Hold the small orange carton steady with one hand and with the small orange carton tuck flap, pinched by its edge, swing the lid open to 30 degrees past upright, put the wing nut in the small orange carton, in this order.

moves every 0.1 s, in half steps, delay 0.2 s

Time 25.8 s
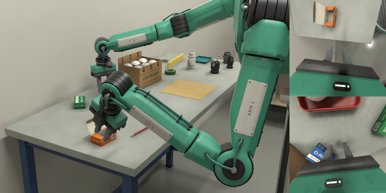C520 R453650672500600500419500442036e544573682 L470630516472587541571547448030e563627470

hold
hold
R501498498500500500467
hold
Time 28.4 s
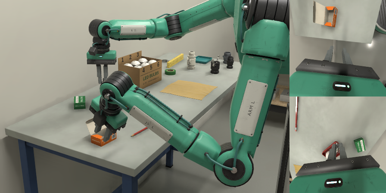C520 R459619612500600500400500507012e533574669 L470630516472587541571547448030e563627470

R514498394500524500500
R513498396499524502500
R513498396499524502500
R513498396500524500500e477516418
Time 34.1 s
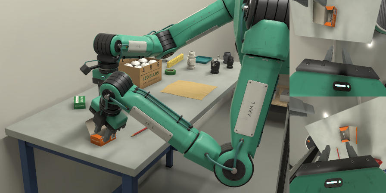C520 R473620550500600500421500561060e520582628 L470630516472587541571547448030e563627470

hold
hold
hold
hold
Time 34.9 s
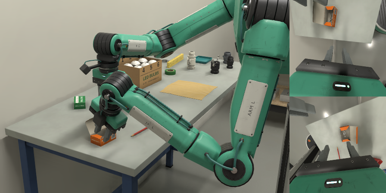C520 R473619549500600500421501561060e520582628 L470630516472587541571547448030e563626470

done
